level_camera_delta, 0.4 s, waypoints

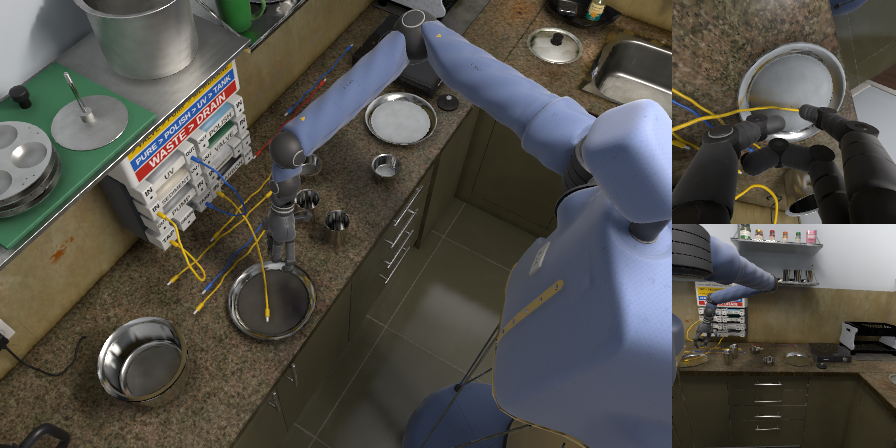R -157 1375 794, -13 95 -29, 35 -23 -91, 0, tips 0 -10 169, 15 29 178, -15 -26 119. Base. Camera 1502, 0 83 55, 100 0 0

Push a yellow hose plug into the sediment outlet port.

R476519460496451490500t500500499i500499501m500500500 B500500500
